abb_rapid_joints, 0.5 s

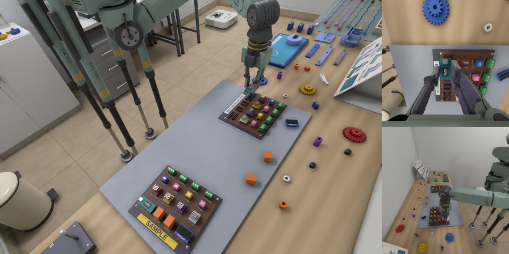R joints -72 109 94 105 72 82 -118, 687 160 78, -1 -1 -100, 100 -5 -1, 23. Torso joints 614. Base. Camera 931 -441 570, -47 47 -75, 78 61 -10
MoveAbsJ [-72.1,108.6,93.8,104.6,72.2,82.2,-117.8], vmax, fine, tool0;
g_MoveTo 22.9;
Set_torso [614.0];
Set_base [0.0,0.0,0.0];

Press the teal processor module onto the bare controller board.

MoveAbsJ [-71.4,108.1,94.5,104.0,73.2,81.5,-117.9], vmax, fine, tool0;
g_MoveTo 13.1;
